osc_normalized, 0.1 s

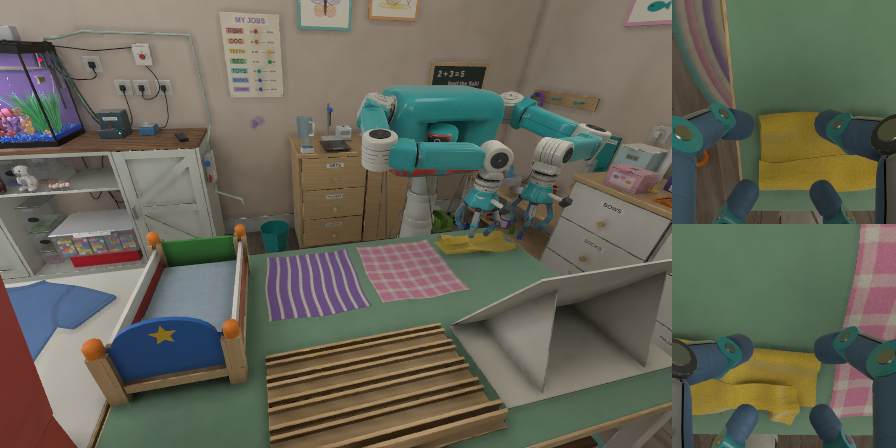R 473 -109 108, 0 0 -100, -71 -70 0, 50, tips 0 -32 123, 32 0 123, 0 31 123, -32 0 123. L 475 72 110, 1 -1 -100, 70 -71 1, 50, tips 0 32 123, 31 0 123, 0 -31 123, -32 0 123. Base. Camera 1100 -691 546, -84 23 -50, 25 97 3

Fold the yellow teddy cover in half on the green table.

[-0.060, 0.003, -0.011, -0.002, -0.006, 0.000, 0.09, 0.000, 0.000, 0.000, 0.000, 0.000, 0.000, 0.000, 0.000, 0.000, 0.000, 0.000, 0.000, -0.060, 0.003, -0.010, 0.004, -0.010, 0.000, 0.08, 0.000, 0.000, 0.000, 0.000, 0.000, 0.000, 0.000, 0.000, 0.000, 0.000, 0.000, 0.000, 0.000, 0.000, 0.000]
